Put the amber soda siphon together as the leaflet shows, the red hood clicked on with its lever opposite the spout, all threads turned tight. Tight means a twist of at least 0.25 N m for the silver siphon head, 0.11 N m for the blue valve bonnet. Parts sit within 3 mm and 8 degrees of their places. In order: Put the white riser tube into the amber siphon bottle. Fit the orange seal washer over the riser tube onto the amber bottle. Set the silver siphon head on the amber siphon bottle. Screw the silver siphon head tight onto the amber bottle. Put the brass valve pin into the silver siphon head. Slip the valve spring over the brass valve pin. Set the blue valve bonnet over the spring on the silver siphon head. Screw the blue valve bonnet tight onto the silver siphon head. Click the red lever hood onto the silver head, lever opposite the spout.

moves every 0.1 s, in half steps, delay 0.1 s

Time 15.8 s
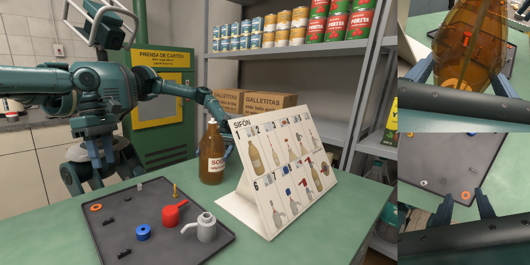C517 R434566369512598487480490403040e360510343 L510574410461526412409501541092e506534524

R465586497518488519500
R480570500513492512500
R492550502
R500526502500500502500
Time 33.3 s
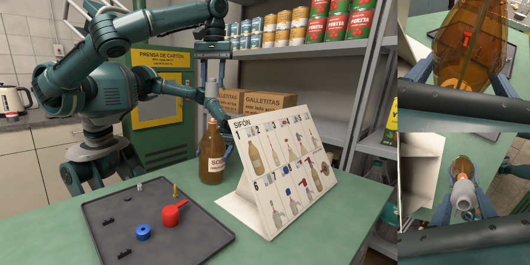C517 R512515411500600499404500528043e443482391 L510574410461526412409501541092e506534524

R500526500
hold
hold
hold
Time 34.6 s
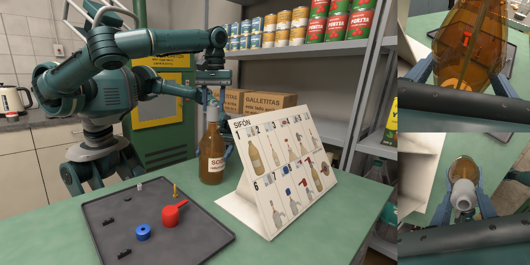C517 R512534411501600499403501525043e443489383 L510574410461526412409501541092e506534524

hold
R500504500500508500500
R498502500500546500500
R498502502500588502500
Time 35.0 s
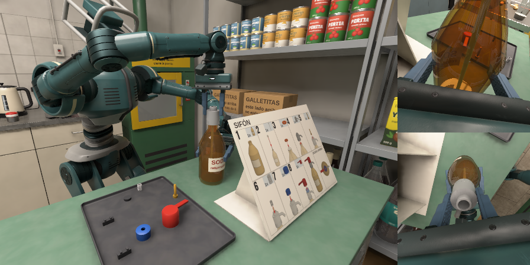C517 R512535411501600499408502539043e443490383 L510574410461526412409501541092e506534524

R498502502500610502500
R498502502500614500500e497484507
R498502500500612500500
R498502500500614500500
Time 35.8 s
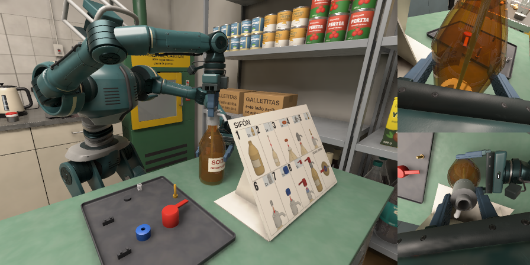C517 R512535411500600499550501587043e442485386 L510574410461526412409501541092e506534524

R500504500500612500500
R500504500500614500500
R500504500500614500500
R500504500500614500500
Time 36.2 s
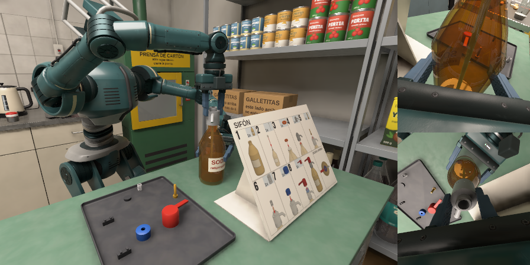C517 R512535411500600500598500521043e442481388 L510574410461526412409501541092e506534524

R500504500500614500500
R500504498500614502500
R500504498500614502500
R498506498498604502500
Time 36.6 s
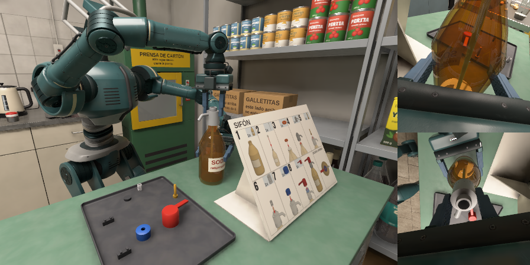C517 R512535411501600500580500440043e441478390 L510574410461526412409501541092e506534524

R498504498498566502500
R498504498500524502500
hold
hold
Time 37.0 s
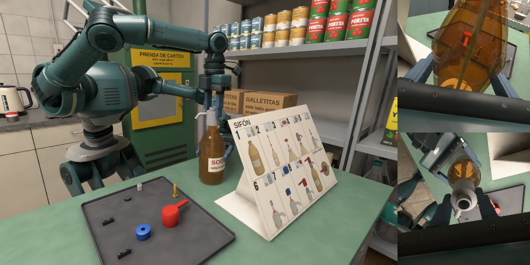C517 R512535411501600500559500419043e440477391 L510574410461526412409501541092e506534524

R498506500500500502511
hold
hold
hold
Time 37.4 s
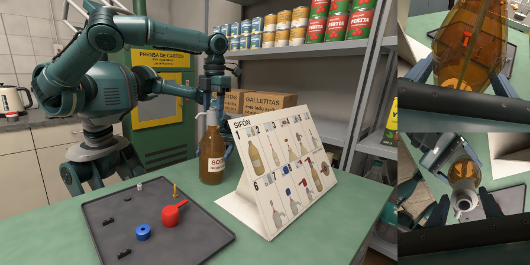C517 R512536411500600500558500419054e441477391 L510574410461526412409501541092e506534524

R500488500500490500500
R500470500500476500500
R500468500500450500500
R500482500500418500500
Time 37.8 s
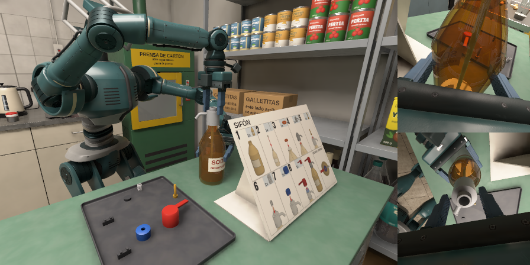C517 R512532411500600500573500432054e440477391 L510574410461526412409501541092e506534524

R500496500500398500500e503508493
R500500498500392500500
R500502498500392500500
R500500500502394500500
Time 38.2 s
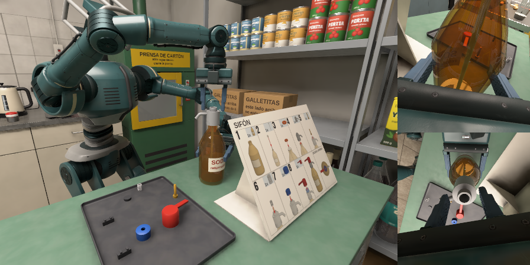C517 R512531411500600499600500504054e441479390 L510574410461526412409501541092e506534524

R500500500502392500500
R500500500500392498500
R500500500500390498500
R500500500500390500500
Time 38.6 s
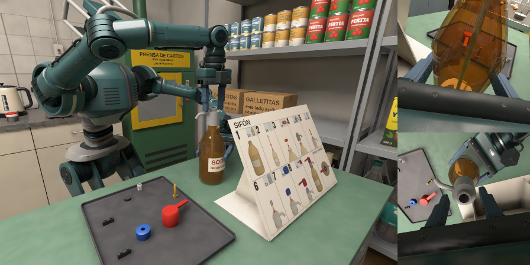C517 R512531411500600499566501575054e442482387 L510574410461526412409501541092e506534524

R500500500500392500500e501508496
R500500500500392500500
R500498500500392500500
R500500500500392500500
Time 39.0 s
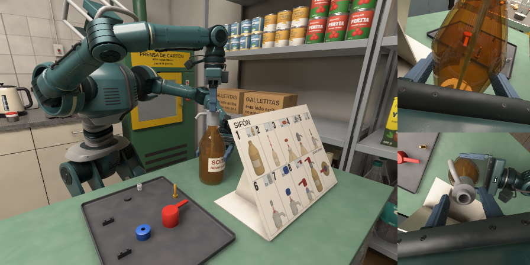C517 R512531411500600499490501600054e443485386 L510574410461526412409501541092e506534524

R500500500500392500500
R500500500500392500500
R500500500500392500500
R502502498500392500500
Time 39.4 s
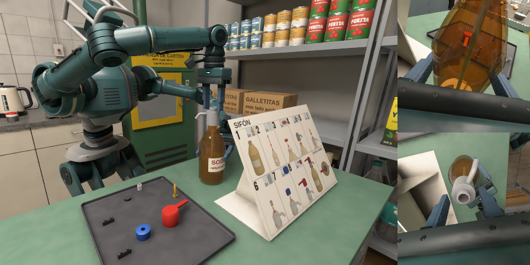C517 R512531411501600499421502562054e443488385 L510574410461526412409501541092e506534524

R502500500500390500500e502506498
R500498500500392500500
R500500500500392500500
R500502500500392500500
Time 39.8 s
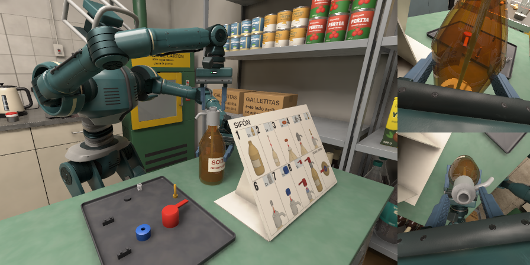C517 R512531411501600499401501485054e444489384 L510574410461526412409501541092e506534524

R500500500500390500500
R500498500500390500500
R500500500500392500500
R502502502500392500500
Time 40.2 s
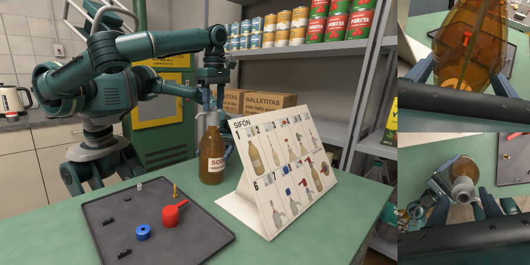C517 R512531411501600500443501418054e444492383 L510574410461526412409501541092e506534524

R500510502500390500500
R500526502500386500500
R500528500500410500460e501514494
R500514500500456500460
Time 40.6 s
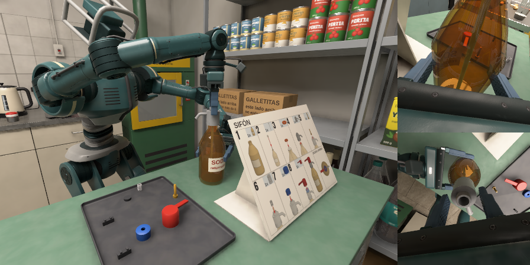C517 R512535411501600500517500402048e445495382 L510574410461526412409501541092e506534524

R500502500500490500460
R500500500500500500490
R500500500500526500490
R500500500500570500490
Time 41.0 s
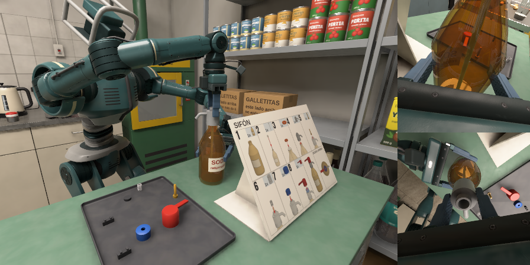C517 R512536411501600500515500401043e445495382 L510574410461526412409501541092e506534524

R500500500500602500500
R500502500500612500500
R500502500500612502500
R500502500500612502500
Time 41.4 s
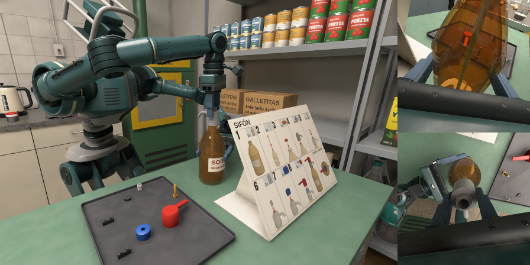C517 R512536411501600500439501421043e444494382 L510574410461526412409501541092e506534524

R498502500500610502500
R498502500500612502500e495484503
R498502500500614502500
R498502500500612502500
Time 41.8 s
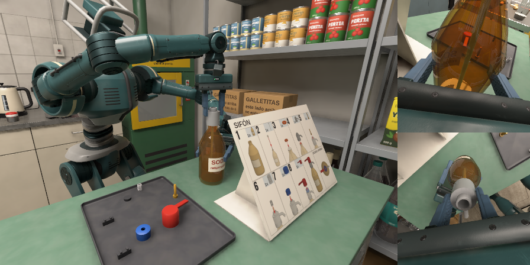C517 R512536411502600499400502492043e444491382 L510574410461526412409501541092e506534524

R498502500500612502500
R498502500500610502500
R498502500500612502500
R498502500500614502500
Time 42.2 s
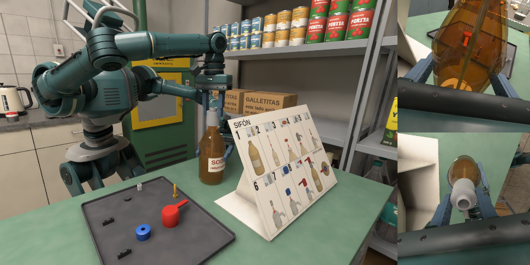C517 R512536411501600498427502568043e443489383 L510574410461526412409501541092e506534524

R498502500502614502500
R498502500502612502500
R498502500502614502500e498484509
R498502500502612502500
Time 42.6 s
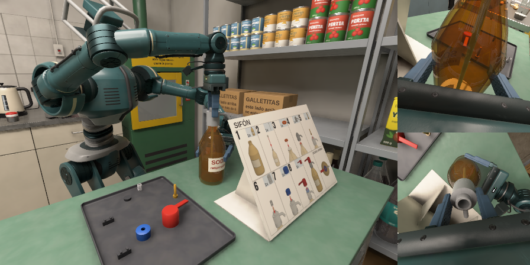C517 R512536411501600498504502600043e443486385 L510574410461526412409501541092e507534524

R498504500502610502500
R500504502500612502500
R500504502500612500500
R500504500500612500500
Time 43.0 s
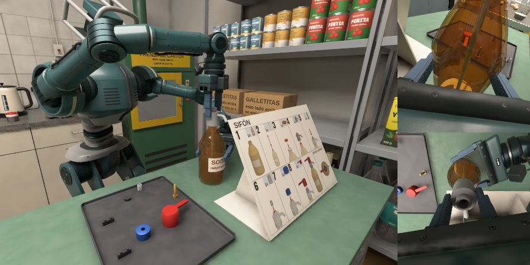C517 R512536411500600499577501564043e442484387 L510574410461526412409501541092e506534524

R500504500500614500500
R500504500500614500500 L500500500
R500504500500614500500
R500504500500610500500e495480513
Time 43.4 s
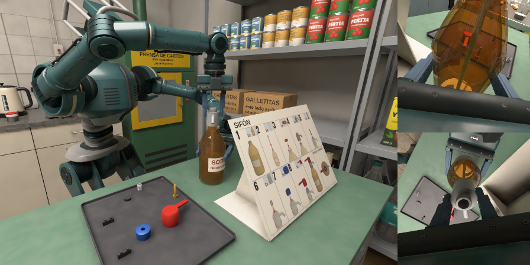C517 R512536411500600500599500484043e442481388 L510574410461526412409501541092e506534524

R500504500500610500500
R500504500500614500500
R500504500500588500511
R498504500500542500500
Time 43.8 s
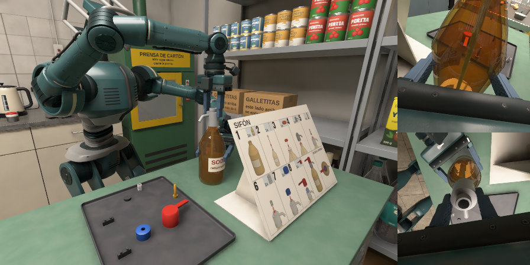C517 R512536411500600500560500420047e441477391 L510574410461526412409501541092e506534524

R500502500
hold
hold
R500500500
hold
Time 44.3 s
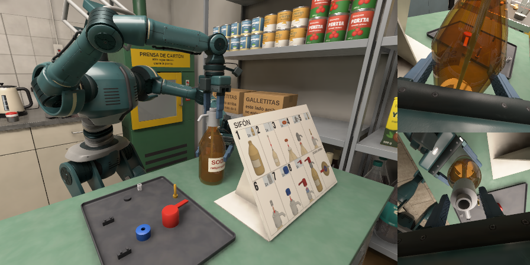C517 R512536411501600500557500418054e440477391 L510574410461526412409501541092e506534524

hold
R500482500500452500500
R500468500500402500500
R500476500500386500500
R500492500500386500500
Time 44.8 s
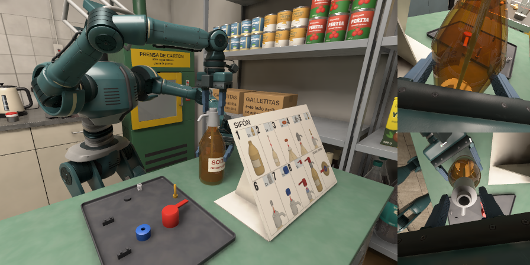C517 R512532411500600500588500452054e441479390 L510574410461526412409501541092e506534524

R500500500500388500500
R500500500500388500500
R500500500500388500500
R500500500500386500500
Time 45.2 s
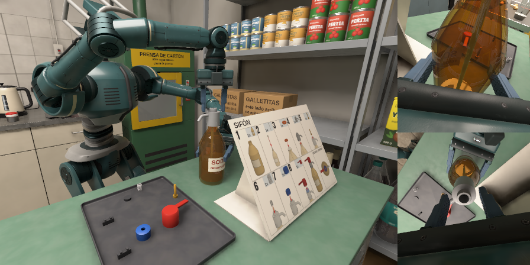C517 R512532411500600499594501533054e442482388 L510574410461526412409501541092e506534524

R498500498500386500500e500508492
R500498498502388500500
R500498500502388500500
R500500500500388500500
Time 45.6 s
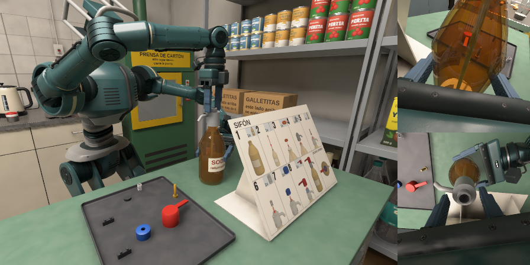C517 R512532411500600499537501593054e443484386 L510574410461526412409501541092e506534524

R500500500500386498500
R500502500500388498500
R500500500500386500500
R500500500500386500500
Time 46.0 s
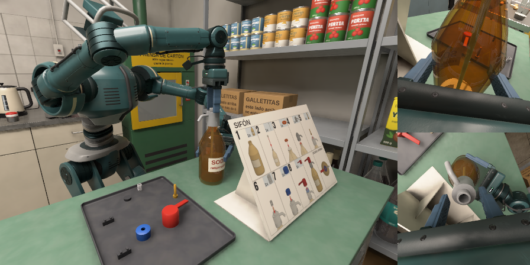C517 R512532411501600499455502589054e443487385 L510574410461526412409501541092e506534524

R502500500500388500500e502506498
R502500500500388500500
R500498500500386500500
R500500500500388500500
